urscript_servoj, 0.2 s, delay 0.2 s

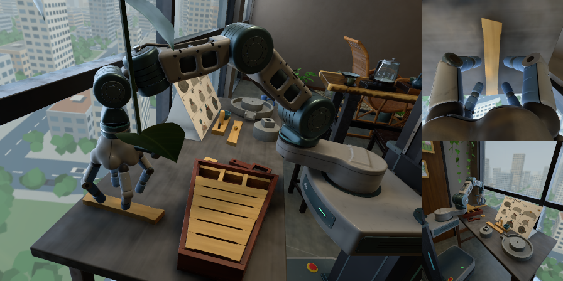R joints 27 -42 45 69 0 66 -10, 679 55 58, 0 0 -100, 90 44 0, 69, tips 0 -44 158, 44 0 158, 0 44 157, -44 0 157. Torso joints 514. Base. Camera 540 571 482, -11 -88 -46, -99 8 10
servoj([0.4666, -0.7327, 0.7935, 1.2002, -0.0039, 1.1465, -0.1812])
rq_move(146)
set_thumb([0.000, -0.044, 0.158])
set_index([0.044, 0.000, 0.158])
set_middle([0.000, 0.044, 0.157])
set_ring([-0.044, 0.000, 0.157])
set_torso([0.514])
set_base([0.000, 0.000, 0.0000])

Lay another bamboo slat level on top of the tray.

servoj([0.4738, -0.7375, 0.8093, 1.2163, -0.0033, 1.1138, -0.1839])
set_thumb([0.000, -0.043, 0.158])
set_middle([0.000, 0.043, 0.157])
set_base([0.000, 0.000, -0.0001])
